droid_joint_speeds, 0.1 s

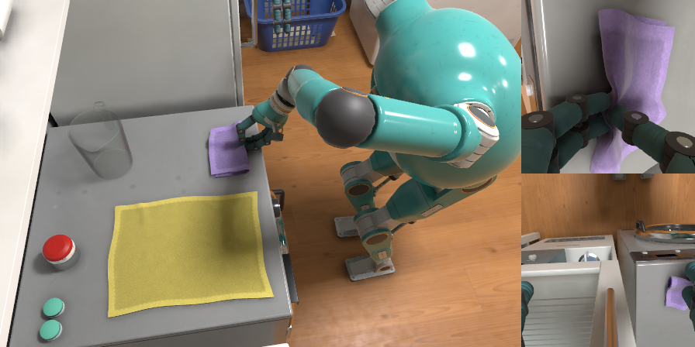R joints 155 81 -86 111 129 -104 -23, 391 -200 1101, 0 0 -100, 0 100 0, 126, tips 0 -75 146, 12 74 147, -12 74 147. L joints 147 45 -111 123 -111 65 114, 505 27 878, 56 0 -83, 83 -1 56, 0, tips 0 9 145, 12 -6 145, -12 -6 146. Torso joints 364. Camera 561 699 1725, -8 -56 -83, -99 15 -1

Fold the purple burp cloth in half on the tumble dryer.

[0.00, 0.00, 0.00, 0.00, 0.00, 0.00, 0.00, 0.00, 0.000, 0.000, 0.000, 0.000, 0.000, 0.000, 0.000, 0.000, 0.000, 0.00, 0.00, 0.00, 0.00, 0.00, 0.00, 0.00, 0.80, 0.000, 0.023, 0.001, 0.000, -0.028, 0.004, 0.000, -0.024, -0.001, 0.000]
